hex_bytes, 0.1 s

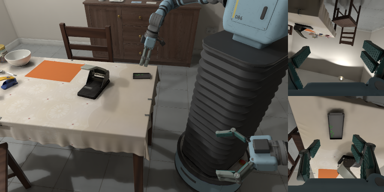R 1 556 1029, -28 96 -4, 2 -4 -100, 80. L 220 506 363, -89 38 26, -20 18 -96, 120. Camera 666, 0 62 78, 100 -1 0

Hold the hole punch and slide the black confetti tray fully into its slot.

8217FC87C80080080055686981682B800800800000
